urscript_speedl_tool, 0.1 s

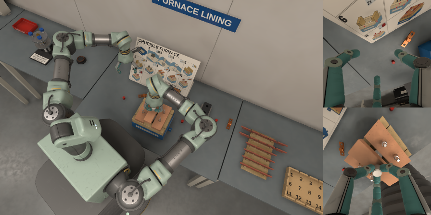R 12 973 485, -2 100 1, -17 0 -99, 16, tips 0 -15 146, 13 8 146, -15 8 146. L -157 1012 780, 0 100 0, 90 0 -43, 90, tips 0 54 147, 46 -27 147, -46 -27 147. Base. Camera 1953, 5 89 45, 100 -6 0

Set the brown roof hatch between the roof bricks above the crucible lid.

speedl(in_tool([-0.007, -0.001, 0.046, 0.00, 0.00, 0.00]), a=5) # right
rq_move(254) # right
set_thumb([0.000, 0.000, 0.000]) # right
set_index([0.000, 0.000, 0.000]) # right
set_middle([0.000, 0.000, 0.000]) # right
speedl(in_tool([0.000, 0.000, 0.000, 0.00, 0.00, 0.00]), a=5) # left
rq_move(92) # left
set_thumb([0.000, 0.000, 0.000]) # left
set_index([0.000, 0.000, 0.000]) # left
set_middle([0.000, 0.000, 0.000]) # left
set_base([0.000, 0.000, 0.00])
